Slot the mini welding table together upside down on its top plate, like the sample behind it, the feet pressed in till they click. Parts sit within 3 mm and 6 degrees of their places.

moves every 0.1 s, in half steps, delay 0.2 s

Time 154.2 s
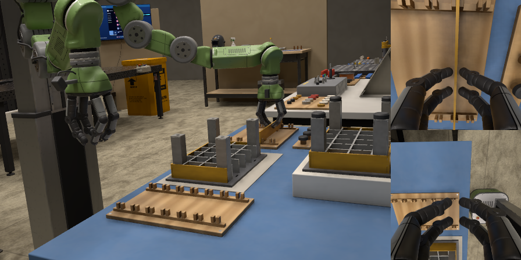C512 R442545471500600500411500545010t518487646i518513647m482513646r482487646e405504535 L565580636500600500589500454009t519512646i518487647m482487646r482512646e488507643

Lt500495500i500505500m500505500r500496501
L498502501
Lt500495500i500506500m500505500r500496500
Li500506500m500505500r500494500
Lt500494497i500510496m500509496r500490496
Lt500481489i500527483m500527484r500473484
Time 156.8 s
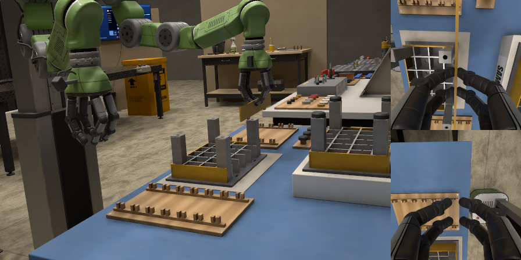C512 R442545470500600500411500545010t518487646i518513647m482513646r482487646e405504535 L540546560500600501589501454000t519506645i518493646m482493646r482506646e482495611

L476562444
L485580481
L486596504
L486600511496498498500
L489582512
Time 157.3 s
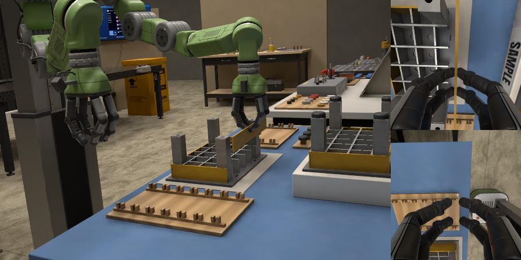C512 R442545470500600500411500545010t518487646i518513647m482513646r482487646e405504535 L534563543499600502589501454000t519506645i518493646m482493646r482506646e481495599

L493554507
L496526505
hold
hold
hold
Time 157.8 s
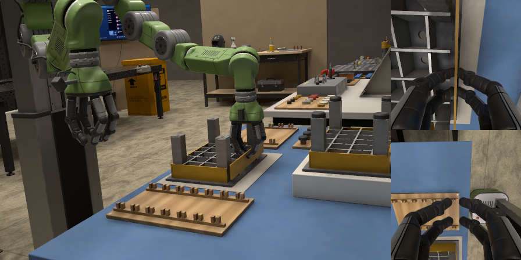C512 R442545470500600500411500545010t518487646i518513647m482513646r482487646e405504535 L531580544500600500589500455000t519506645i518493646m482493646r482506646e480501600

hold
hold
L500496504
hold
hold
hold
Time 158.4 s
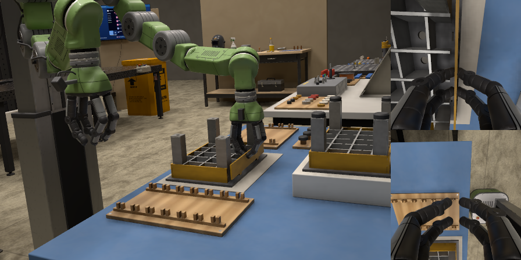C512 R442545470500600500411500545010t518487646i518513647m482513646r482487646e405504535 L532580544500600500589500455000t519506645i518493646m482493646r482506646e480502600

L496498505
L493498507501502502500t500470480i500543464
L489498509
L488498508501500502500
L490500506
L496502505
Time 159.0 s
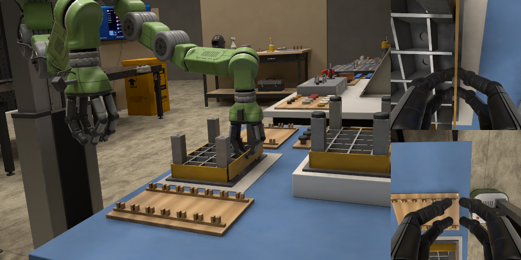C512 R442545470500600500411500545010t518487646i518513647m482513646r482487646e405504535 L531580545499600501589501454000t519506645i518493646m482493646r482506646e479502601

L499502503
L503500501
L504498500
hold
L499496503
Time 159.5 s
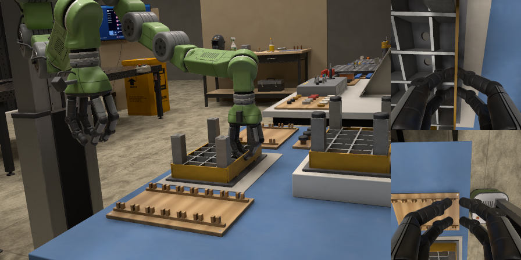C512 R442545470500600500411500545010t518487646i518513647m482513646r482487646e405504535 L530582545499600501589502454000t519506645i518493646m482493646r482506646e479502600

L496496505
L496500505
L498504504
L498504504
hold
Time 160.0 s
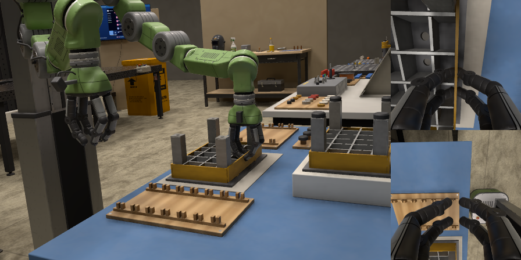C512 R442545470500600500411500545010t518487646i518513647m482513646r482487646e405504535 L530582545499600501589502454000t519506645i518493646m482493645r482506646e479502600

hold
Lt500482490i500528483m500526484r500474484
L498496504t500498499i500503499m500503499r500497499
Lt500501500i500499500m500499500r500501500
L499490503t500501500i500499500m500499500r500501500
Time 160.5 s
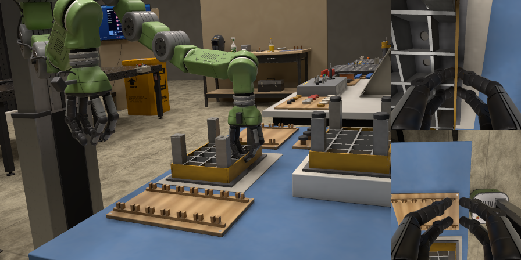C512 R442545470500600500411500545010t518487646i518513647m482513646r482487646e405504535 L530583545499600501589501454000t519507645i518493646m482493646r482507646e479502600

L499464503t500501499i500499499m500499499r500501499
L499430503t500502499i500499499m500499499r500501499
L498398504i500498500m500498500r500502500
L500376507t500502501i500496501m500497501r500503501
L506372525t500502501m500497501r500503501
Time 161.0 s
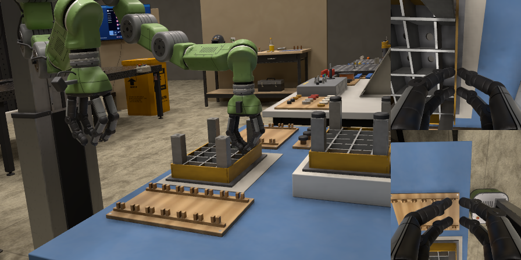C512 R442545470500600500411500545010t518487646i518513647m482513646r482487646e405504535 L530572545499600501589501454003t519510645i518491646m482491645r482509646e478502601

L517384549i500498500
L530412580
L541438609501500502500t500501501r500501500
L545462626
L547476629
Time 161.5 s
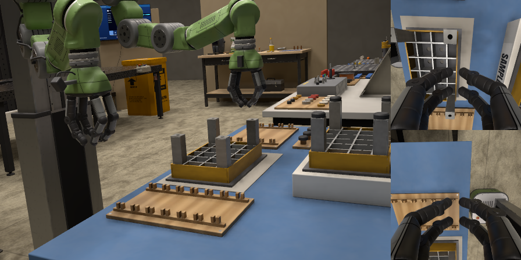C512 R442545470500600500411500545010t518487646i518513647m482513646r482487646e405504535 L535544558500600500589500454008t519512646i518488646m482488646r482512647e479496607

L546488623502500499500
Re502502499 L542496613e510492548
L531500589
L522500560
L510500530
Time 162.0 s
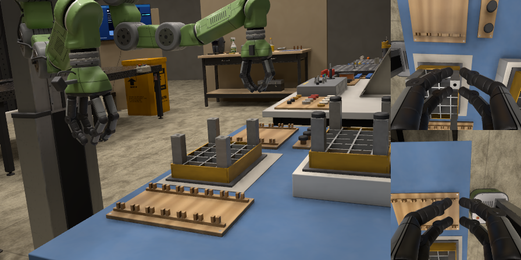C512 R442545471500600500411500545010t518487646i518513647m482513646r482487646e405504535 L548539589500600500589500455009t519513647i518487646m482488646r482513647e480495623

L502498511
hold
hold
hold
hold
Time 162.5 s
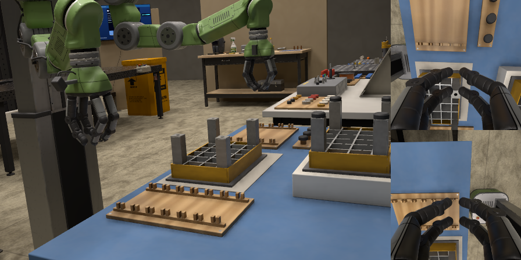C512 R442545471500600500411500545010t518487646i518513647m482513646r482487646e405504535 L550539595500600500589500454009t519513647i518487646m482488646r482513647e481494627

hold
L497500499
hold
L498498501
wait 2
B503502500
B512507500
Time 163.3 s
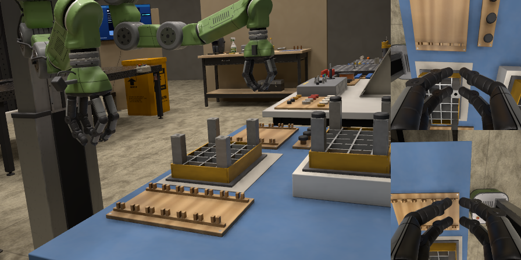C512 R442545471500600500411500545010t518487646i518513647m482513646r482487646e405504535 L550539594500600500589500454009t519513647i518487646m482488646r482513647e481494626

B524514499
B534520499
B541524499
B543525499
B540524499
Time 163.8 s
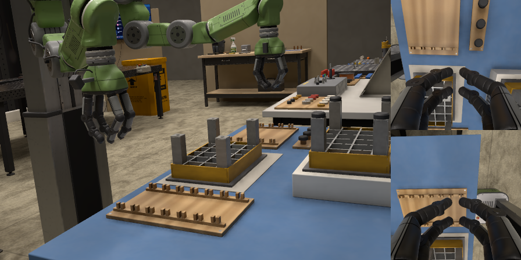C512 R453544471501600500411501546010t518487646i518513647m482513646r482487646e415504535 L561539595501600501589499454009t519513647i518487646m482488646r482513647e492494627

B532519499
B521512499
B509505500
hold
hold
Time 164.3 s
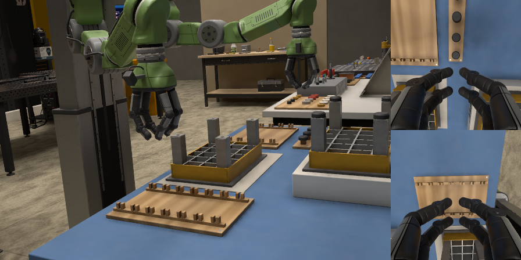C512 R475545473499600500411500546010t518487646i518513647m482513646r482487646e436504537 L584540596500600500589500454009t519513647i518487646m482488646r482513647e513494628

hold
hold
hold
hold
hold
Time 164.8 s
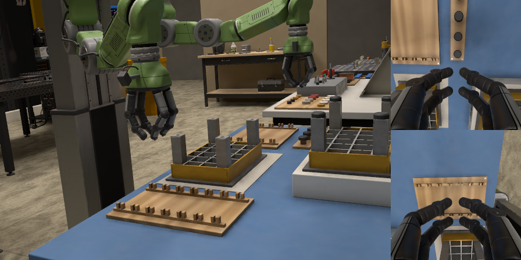C512 R473545472500600500411500546010t518487646i518513647m482513646r482487646e437504537 L582539595500600501589500454009t519513647i518487646m482488646r482513647e514494628

hold
hold
L496528501t500502500i500497500m500497500r500502500
L500566500t500508500i500492500m500492500r500508500
L500600500t500513500i500487500m500486500r500513500
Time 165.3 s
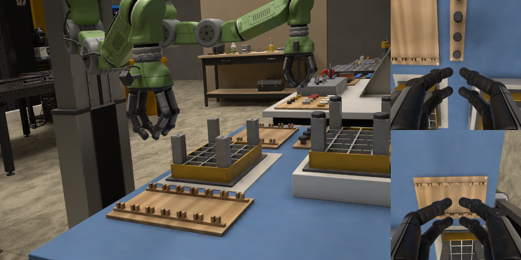C512 R474545472500600500411500546010t518487646i518513647m482513646r482487646e437504537 L582540596501600500589500454009t519513647i518487646m482488646r482513647e514494628

L497620499t500516500i500484500m500484500r500516500
L496622501i500488500
L494612502
L496584501
L497558502
